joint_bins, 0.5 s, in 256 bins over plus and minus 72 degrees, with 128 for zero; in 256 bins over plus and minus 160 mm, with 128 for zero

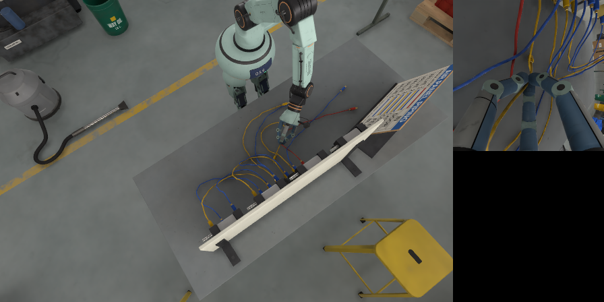R joints 3 40 120 68 -44 41, 510 -191 920, 41 -67 -62, -57 -72 40, 0, tips 0 -8 148, 6 4 148, -5 4 149. Torso joints 314. Base. Camera 835 -601 2083, -35 14 -93, 55 83 -8

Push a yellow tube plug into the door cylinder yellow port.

123 119 138 125 123 131 3 128 128 128 128 128 128 128 128 128 128 128 128 128
